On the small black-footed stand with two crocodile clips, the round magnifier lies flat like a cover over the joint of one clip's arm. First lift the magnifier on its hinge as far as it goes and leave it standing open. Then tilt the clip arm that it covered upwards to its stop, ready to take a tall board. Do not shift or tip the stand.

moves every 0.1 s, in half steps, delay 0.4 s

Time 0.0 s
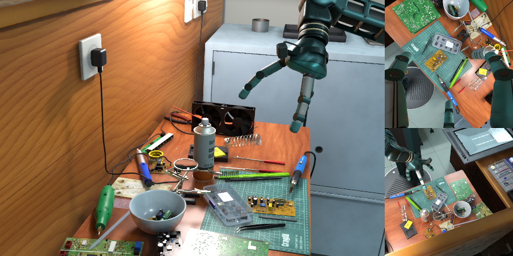C524 R549590476464593492482501598148t500416653i573542653m427542653e631545484

hold
R489506501499504502500t500506500i495497500m505497500
R475514502497510503500t500512500i490494500m510494500
R453526502495516506500i490494500m510494500
R438536502492524509500t500509500i491495500m509495500
R431540504490528512500t500506500i491495500m509495500
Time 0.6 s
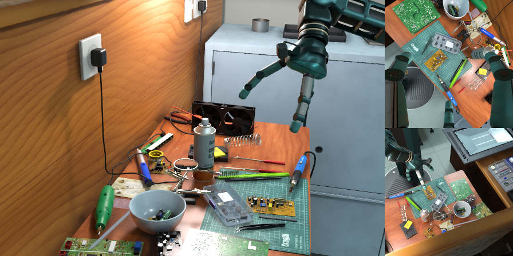C524 R549590476463593492484502599148t500417653i572541653m428541653e631545484

R431538504490528512500t500505500i491495500m509495500
R434536503488528511500t500505500i491495500m509495500
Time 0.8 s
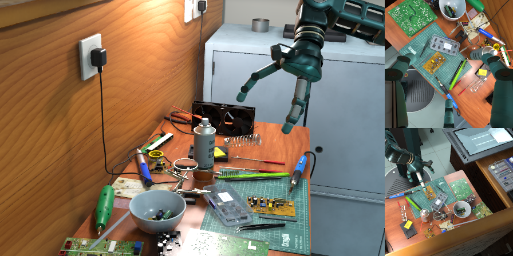C524 R544593476461592493489503599131t500426653i564537653m436537653e629545484

R438534502487528512500t500507500i491495500m509495500
R441532502487528512500t500508500i490495500m510495500
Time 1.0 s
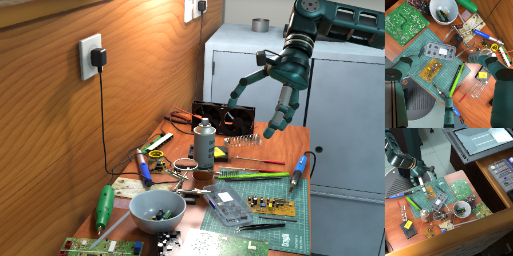C524 R536597476457590494499506600121t500430653i559534653m441534653e626544485

R442532503485528511500t500508500i490494500m510494500
R446530504485526511500t500508500i490494500m510494500
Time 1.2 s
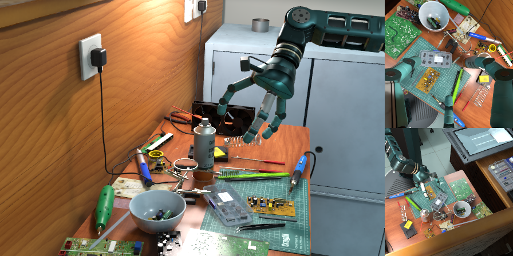C524 R529601477453588495509511599111t500433653i554531653m446531653e622543485

R451528502485526511500t500508500i490494500m510494500
R456524502489522509500t500508500i490494500m510494500
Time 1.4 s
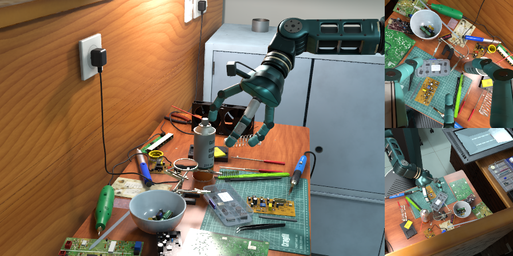C524 R522604477449586496519516597099t500438653i548528653m451528653e618541485

R463522503493514505500t500508500i489494500m511494500
R475514502496508502500t500511500i490494500m510494500
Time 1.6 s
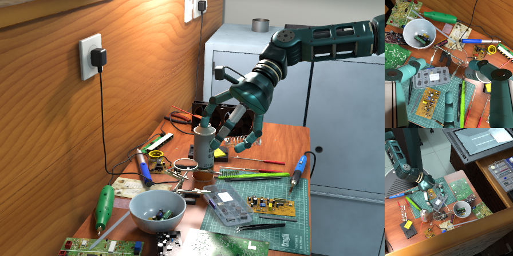C524 R516608478445584496528522593087t500443653i543525653m457525653e613539486

Rt500512500i495497500m505497500
Rt500512500i496498500m504498500
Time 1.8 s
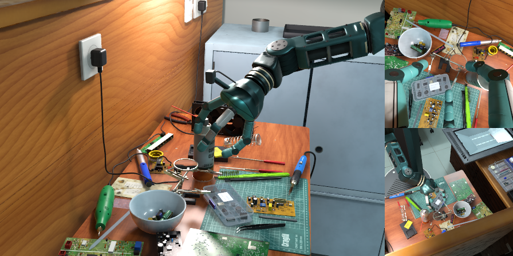C524 R511611478442582497535527590075t500448653i537521653m463521653e608537486

Rt500502499i497498499m503498499
Rt500507498i489493496m511493496
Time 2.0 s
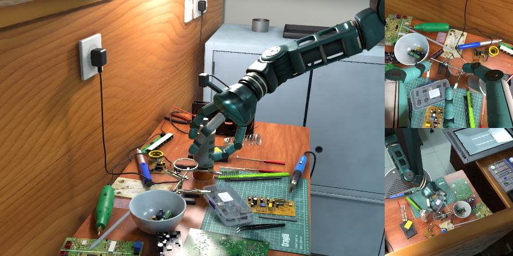C524 R508612478442581498537529588062t500453653i531518653m469518653e602533487

Rt500504500i500500499m500500499
Ri502501501m498501501
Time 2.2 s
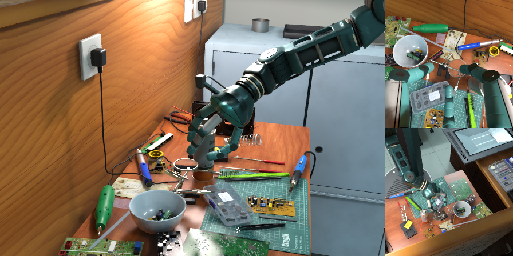C524 R508612478442581498538529588053t500461653i528516653m472516653e602533487

Rt500501501i504503502m496503502
Rt500502500i503501501m497501501e511516499
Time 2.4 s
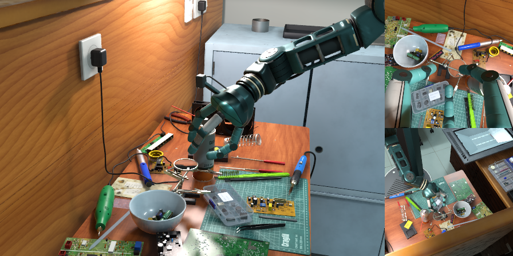C524 R508612478442581498538529588047t500463652i525514652m475514652e602533487

R500498500e520530499
Re524536497
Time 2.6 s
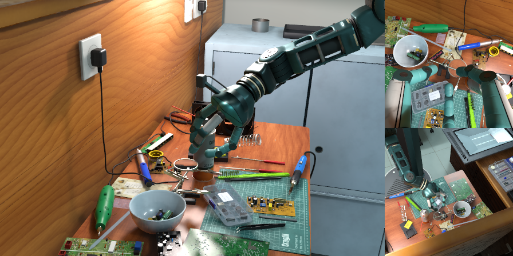C524 R508612478442581498538529588043t500467652i525514651m475514651e602533487

Re523538498
Re524542497
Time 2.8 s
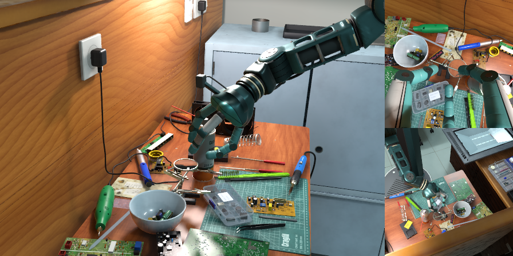C524 R508612478442581498538529588046t500467653i526515653m474515653e603534487

Re523546498
Re521548497
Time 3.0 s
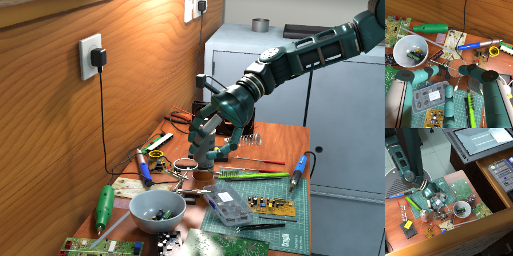C524 R508612478442581498538529588046t500468652i527516653m473516652e605538486

R500498500e520550499
Re517550499
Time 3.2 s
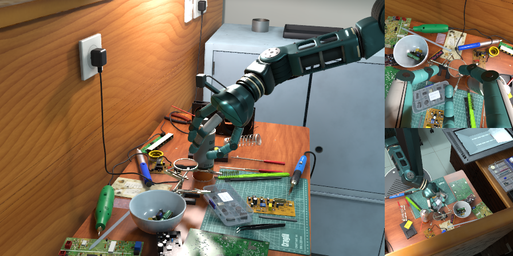C524 R508612478442581498538529588046t500468652i527516653m473516652e607542486

Re514550499
Re511548499
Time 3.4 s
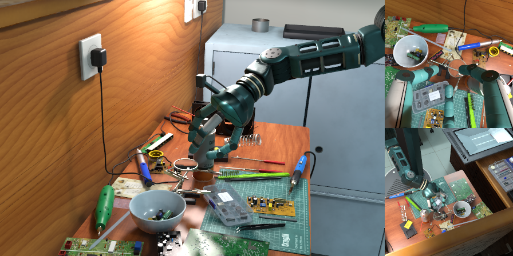C524 R508612478442581498538529588046t500468652i527516653m473516652e610548486

Re510548498
R500500500e508546499
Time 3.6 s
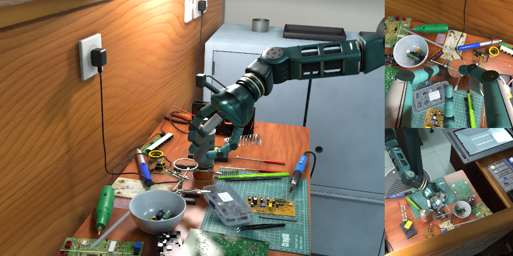C524 R508612478442581498538529588046t500468652i527516653m473516652e611553485

Re506542500
Re503538500
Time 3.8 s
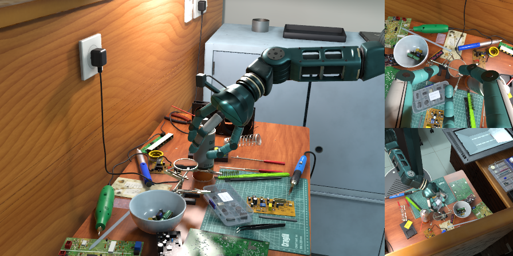C524 R508612478442581498538529588046t500468652i527516653m473516652e613558485

R500500500e503534500
Re503530500
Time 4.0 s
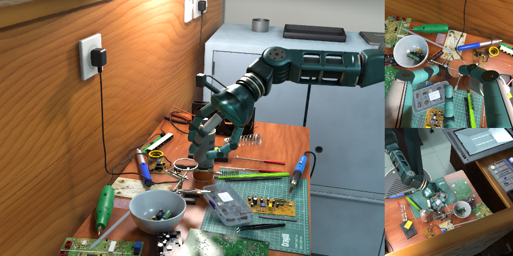C524 R508612478442581498538529588046t500468652i527516653m473516652e613563485

Re500526500
Re500520500
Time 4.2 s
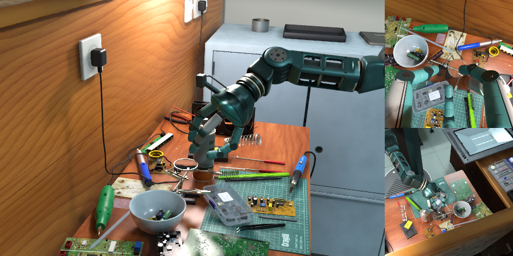C524 R508612478442581498538529588046t500468652i527516653m473516652e614568485

R500502500
Re500508500
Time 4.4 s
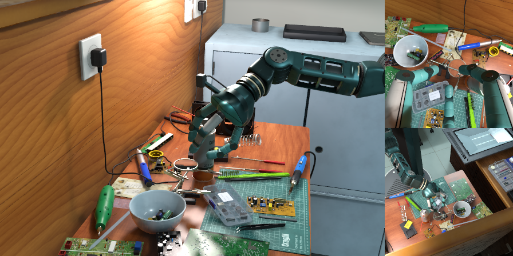C524 R508612478442581498538529588046t500468652i527516653m473516652e614571485

hold
hold
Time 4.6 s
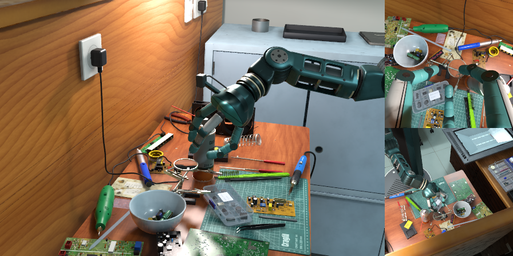C524 R508612478442581498538529588046t500468652i527516653m473516652e614573485

hold
R500502500500500503500
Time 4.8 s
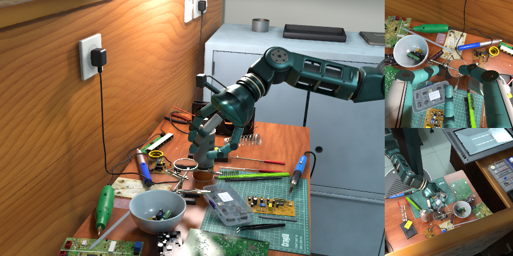C524 R508612478442581498538529588046t500468652i527516653m473516652e614574485

R496514499500500506500
R491530498499500510500
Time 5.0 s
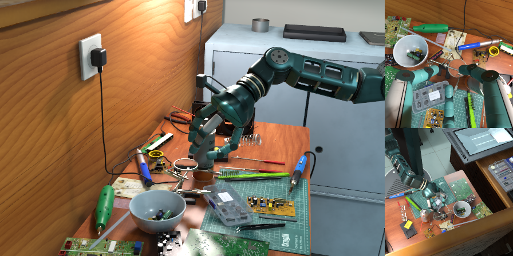C524 R508612478442581498538529588046t500468652i527516653m473516652e614574485

R485544495500498513500
R483550496498498514500
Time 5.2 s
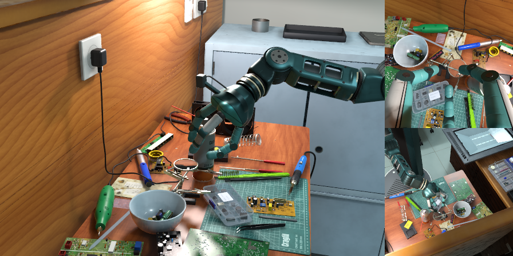C524 R508612478441581498537529588046t500468652i527516653m473516652e614574485

R484546500499500510500
R486536504
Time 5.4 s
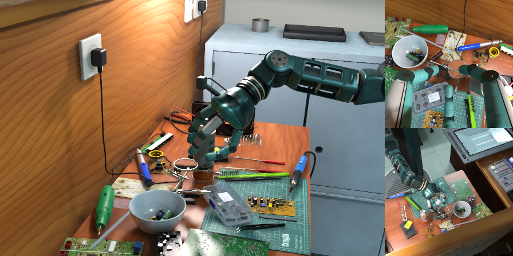C524 R507615478438579498536531588046t500468652i527516653m473516652e614575485

R483520504
R481508507
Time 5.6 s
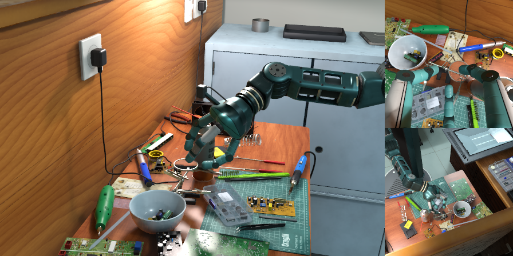C524 R505620477434575497534533588046t500469652i527516653m473516652e614574485

R481502507
R486500507
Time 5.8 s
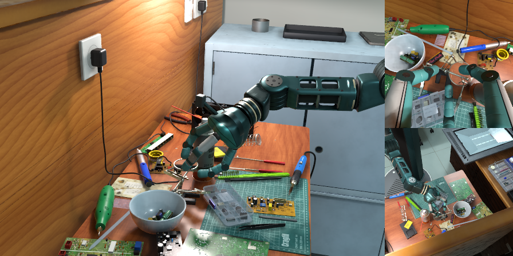C524 R503625478433574497534533588046t500469652i527516653m473516652e612573485

R492496503
R497492503
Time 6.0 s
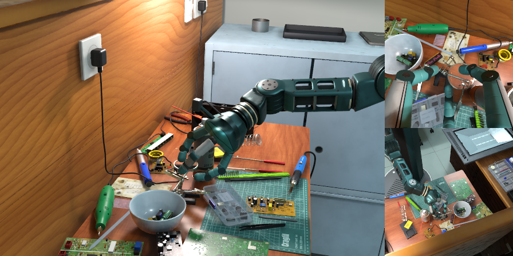C524 R501626478433574497534533588046t500469652i527516653m473516652e609572486

R500488500
R500488500
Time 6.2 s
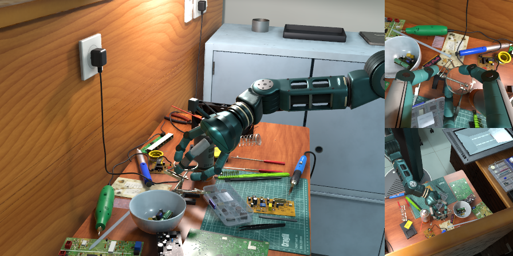C524 R499626479433574497534533588046t500469652i527516653m473516652e607571486

R498488499
R497486500
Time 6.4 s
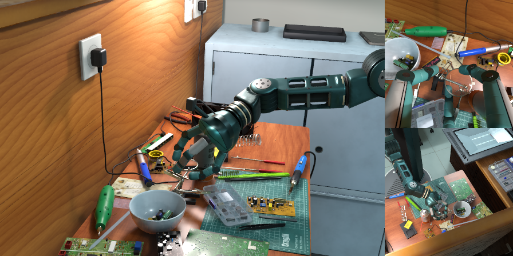C524 R499625479433574497534533588046t500469652i527516653m473516652e607571487

R497484497
R497482497
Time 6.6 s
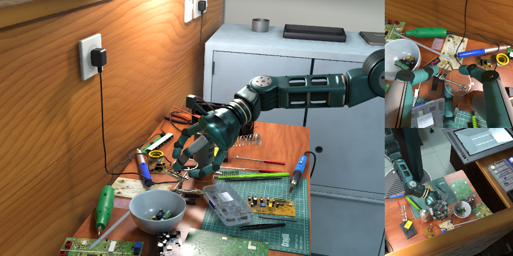C524 R499624479433574497534533588046t500469652i527516653m473516653e607571487

R496482499
R494482498m502499500
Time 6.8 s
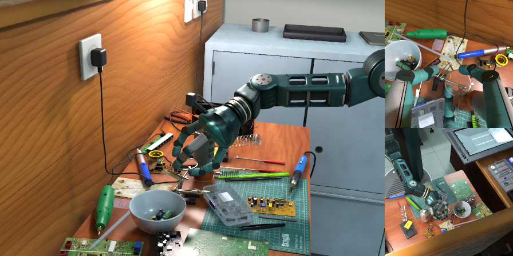C524 R499622479433574497534533588047t500469652i527516653m472516653e607571486

R494484498
R495488496m502499499
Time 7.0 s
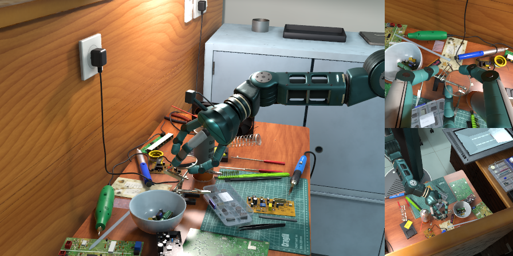C524 R498620479433574497534533588047t500469652i527516653m472516653e607571486

R497490497m502499499
R498492499500498503500m503499499
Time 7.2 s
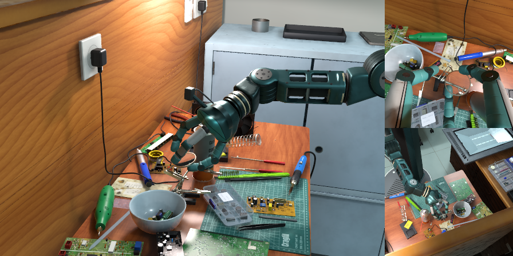C524 R498619479433574497534533588047t500469652i527516653m472516653e607571486

R503498505506496505500
R509504511513494509500
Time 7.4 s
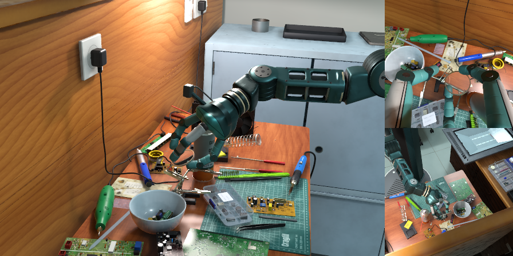C524 R497617479433574497534533588047t500469652i527516653m472516653e606571486

R515508513519492514500m502499499
R518512516524488518500m499500500
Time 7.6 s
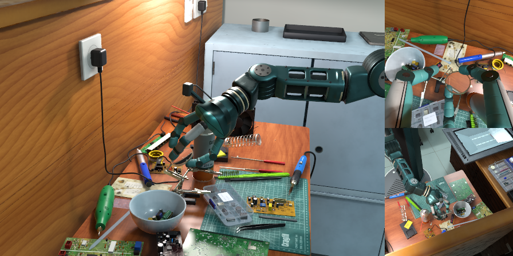C524 R497617478433574497533534588047t500469652i527516653m472516653e606571486

R515510516523490517500
R512508513516492512500
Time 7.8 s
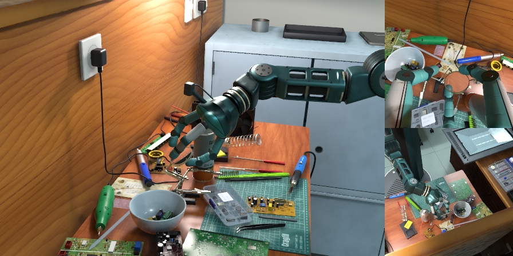C524 R498617480430572499530530590046t500469652i527516653m474515652e608571486

hold
R502500501503498503500
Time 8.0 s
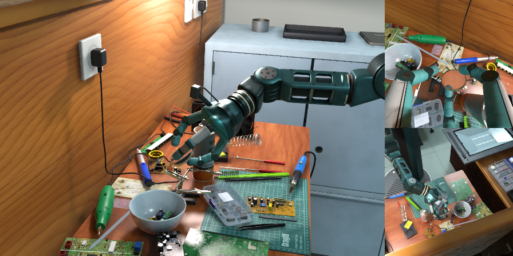C524 R499618481426567502524524594045t500469652i527516653m474515652e611573486

R500500500
hold
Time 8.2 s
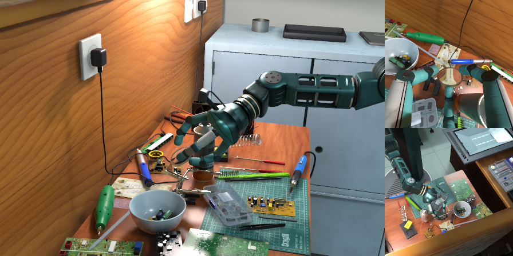C524 R501618483423563504520519596046t500469652i527516653m473515652e613574486

Rt500503500i498499500m502499500
Rt500505500i496497500m504498500
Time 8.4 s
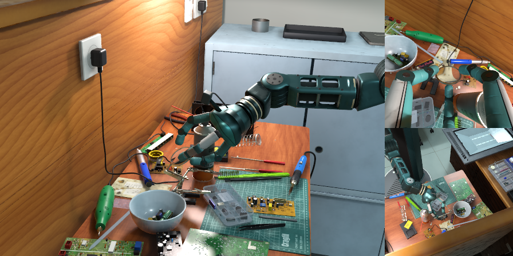C524 R501618483422562504520518596046t500469652i527516653m473515652e613574486

Rt500505500
Rt500505500i496497500m504498500
